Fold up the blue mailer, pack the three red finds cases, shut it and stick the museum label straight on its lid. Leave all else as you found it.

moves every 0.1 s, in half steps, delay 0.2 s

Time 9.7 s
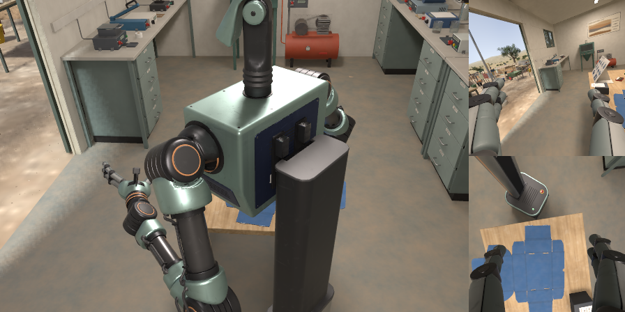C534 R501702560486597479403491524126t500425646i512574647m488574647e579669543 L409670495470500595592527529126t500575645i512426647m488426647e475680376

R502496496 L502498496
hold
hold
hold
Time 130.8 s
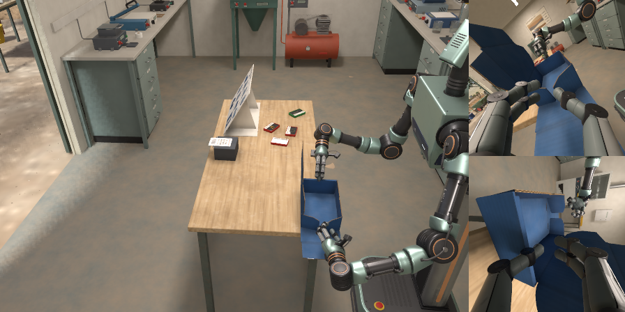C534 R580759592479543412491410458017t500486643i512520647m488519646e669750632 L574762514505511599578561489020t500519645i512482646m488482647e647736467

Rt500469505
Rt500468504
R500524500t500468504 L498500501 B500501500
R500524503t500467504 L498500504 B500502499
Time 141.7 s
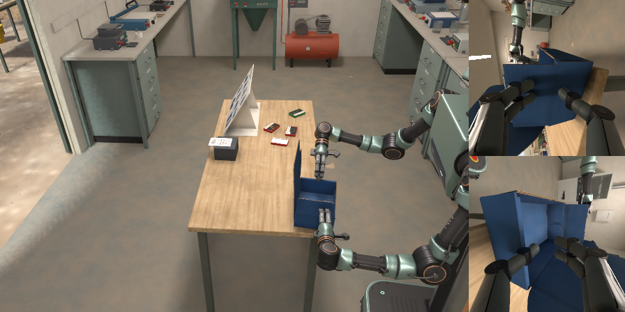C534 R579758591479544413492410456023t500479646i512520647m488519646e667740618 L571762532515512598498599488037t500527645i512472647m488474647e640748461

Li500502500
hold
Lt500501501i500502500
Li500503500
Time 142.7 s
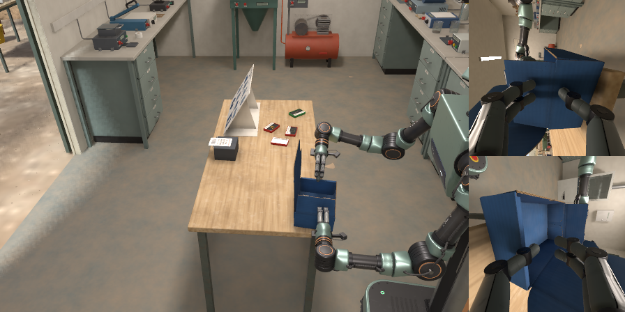C534 R579758591479544413492410456023t500480645i512520647m488519646e667740618 L571763533516511598498599489035t500527646i512475646m488474647e639748462

L498498510474512506500
Rt500472503 L496496511467514507500
L498496510465512508500
L500498510465506508500
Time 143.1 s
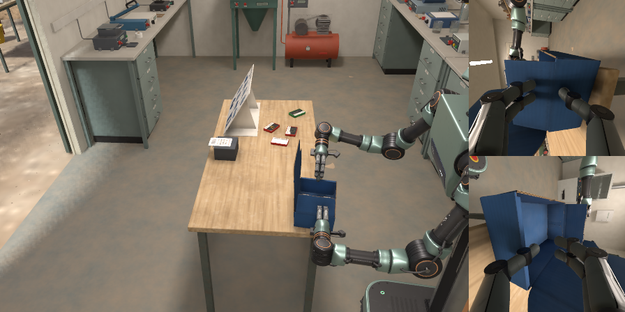C534 R579758591479544413492410456023t500480645i512520647m488519646e667740618 L571762534522526594494597475036t500528646i512475646m488474647e636746465

L502498512464502506500i500500501
L502500512462500508500i500499500m500499500
L502502512464500509500
L502504512464500509500i500498500
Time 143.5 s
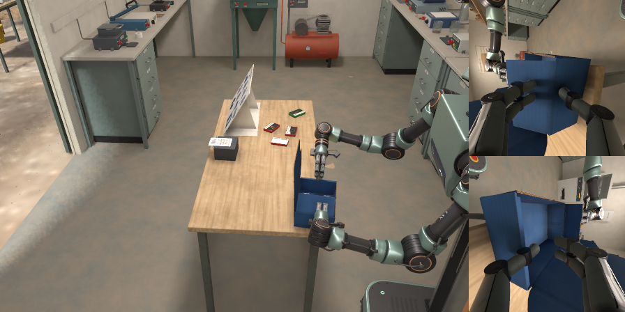C534 R579758591479544413492410456023t500480645i512520647m488519646e667740618 L571762536522552582486585450036t500528646i512475646m488474646e634746470

L502508512464500509500
L500514510465498508500i500499501
L501520507469498507500i500499501m500500501
L499526506477498506500
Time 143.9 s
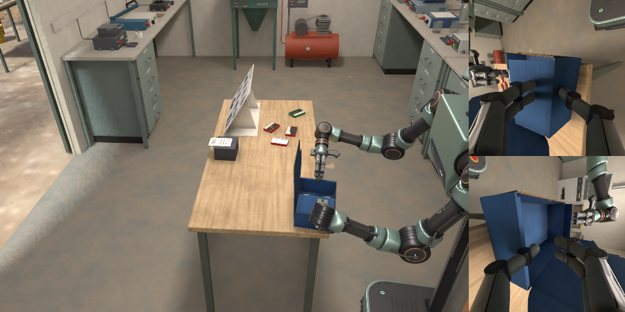C534 R579758591479544413493410456023t500480645i512520647m488519646e667740618 L572764538518572567481570431037t500528646i512474646m488473646e635745480

L500530503484500503500
L500522500m500501500
L499510498
hold
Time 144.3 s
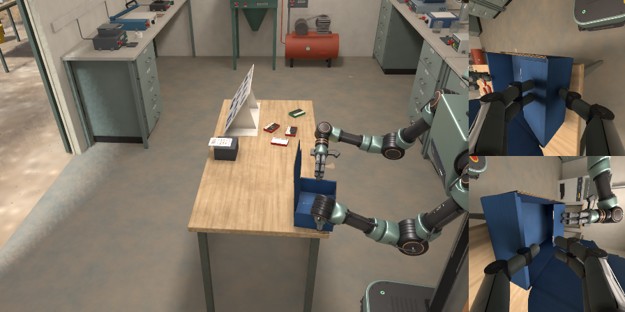C534 R579758591479544413493410456023t500480645i512520647m488519646e667740618 L572768538517577561479563425038t500528646i512473647m488473647e636745485

Lm500501500
Li500501501m500502500
Li500502500
R503522500t500489503i500496500m500496500
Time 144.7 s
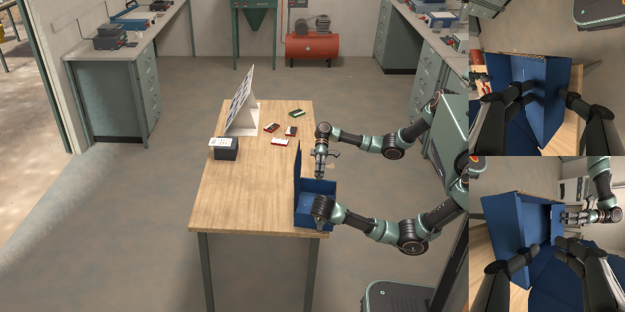C534 R579758591479544413493410456023t500480645i512520647m488519646e667740618 L572769538517577561479563425038t500528646i512473647m488473647e636745485

R503510500t500500501i500495500m500495500
R503496500497500497500t500503501
R503484497494502492500t500502500i500498500m500499500 Li500502500
R502474493493508485500t500510497i500494498m500494498
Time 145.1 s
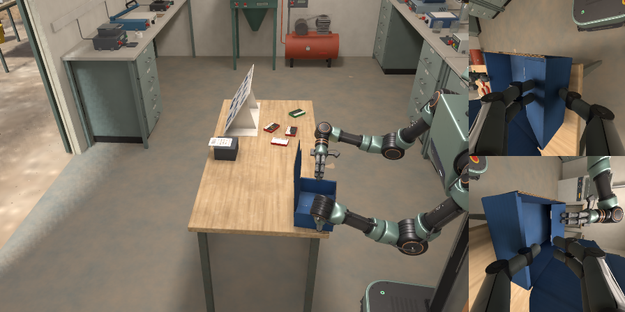C534 R579758591479545413491410456017t500481646i512516647m488516646e667741618 L571769539517577561479563425037t500528646i512473647m488474647e636745485

R502484483487516469500t500516494i500489496m500489496 Lm500502499
R500502474482522453500t500501500i500499500m500499500
R499510470478526445500 Li500502499
R499508470477526444500
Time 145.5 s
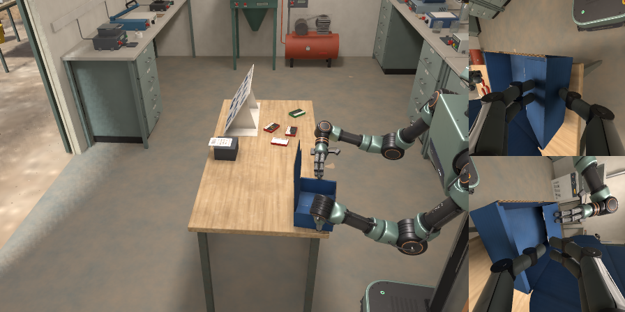C534 R579756588479541411466412467000t500493642i512509644m488509644e667741617 L572769539517578561479563425037t500528646i512474647m488474646e636745485

R500506469478526445500i500503501
R499506467480526444500 Lm500502500
R500506466480526444500
R499506462481526443500
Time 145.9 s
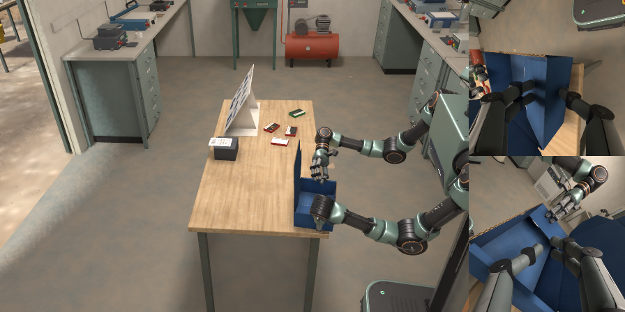C534 R579757582478535409428431491011t500485645i512513646m488513646e668743613 L572769539517578561479563425037t500528646i512474646m488474646e636745485

R498506460486524442500
R497506456487524441500 Li500503500
R494506455489524442500
R494506455490524441500
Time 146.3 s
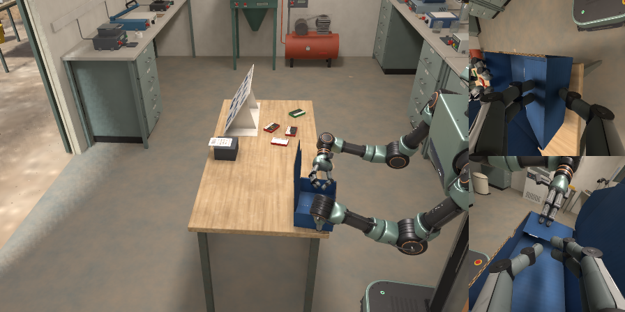C534 R578759573476535409406469514011t500485645i512514646m488513646e669746606 L572769539517578561479563425037t500528646i512474646m488474646e636745485

R493506454490524441500
R493508451489522442500 Lm500503500
R491520448491520451500
R490530446495516463500
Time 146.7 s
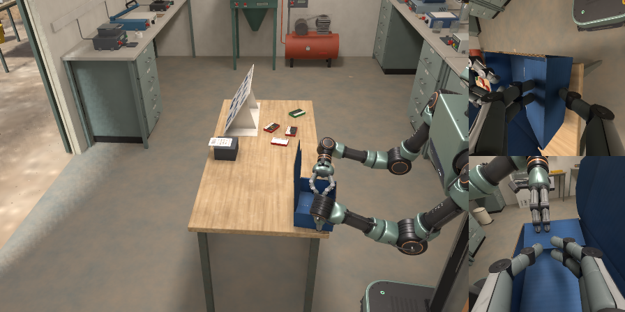C534 R576761563476538411406514531011t500485645i512514646m488513646e667747597 L572769539517578561479563425037t500528646i512474647m488474647e636745485

R491530458498510476500
R494524471500504487500
R496522480
R499520483500502500500m500501501 L502500499503498500500i500500499m500499500
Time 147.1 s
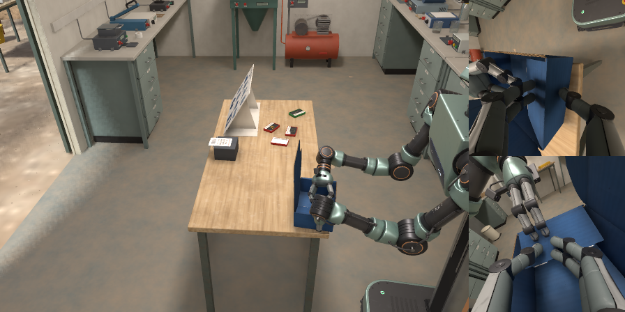C534 R574768553477541412414534538011t500485645i512514646m488513646e665748588 L571769538517578561480563425035t500528646i512476647m488476647e636745485

R500516484m500502501 L502496496517498496500t500499499i500498500
R500512487500500500500 L499492493532500492500m500498500
R498510488m500502501 L500494490541500490500
R498510488 L500496490542500488500
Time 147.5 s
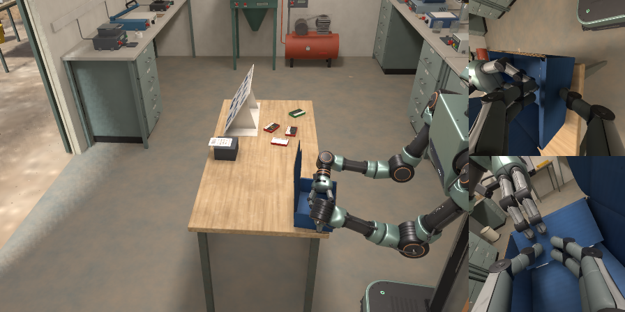C534 R573771551477541412414535539011t500485645i512514646m488513646e665748586 L571768538519567572483575436037t500529646i512475646m488475647e636746479

R498510488m500503502 L500498490542500488500t500497499
R498510488 L500500490541500490500
R498508488 L500504490542500488500
R500508490 L499504493539500491500t500497500
